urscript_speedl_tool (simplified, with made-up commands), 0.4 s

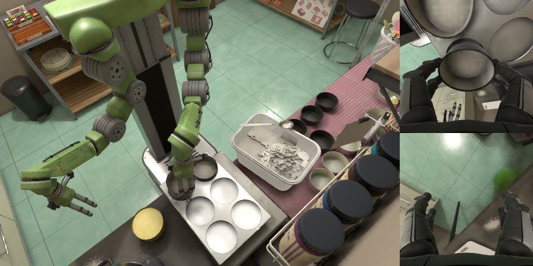R -575 935 331, 0 100 0, 97 0 -24, 126, tips 18 -74 147, 18 74 147, -18 74 147, -18 -74 147. L -141 847 384, -18 98 -6, 32 0 -95, 88, tips 19 54 147, 18 -51 147, -18 -53 147, -18 54 146. Base. Camera 1032, -7 82 57, 100 8 0

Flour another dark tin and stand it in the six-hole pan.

right: speedl(in_tool([0.000, 0.000, 0.000, 0.00, 0.00, 0.00]), a=5)
right: rq_move(0)
right: set_thumb([0.000, 0.000, 0.000])
right: set_index([0.000, 0.000, 0.000])
right: set_middle([0.000, 0.000, 0.000])
right: set_ring([0.000, 0.000, 0.000])
left: speedl(in_tool([-0.001, -0.006, 0.018, 0.00, 0.00, 0.00]), a=5)
left: rq_move(106)
left: set_thumb([0.000, 0.000, 0.000])
left: set_index([0.000, 0.000, 0.000])
left: set_middle([0.000, 0.000, 0.000])
left: set_ring([0.000, 0.000, 0.000])
set_base([0.000, 0.000, 0.000])
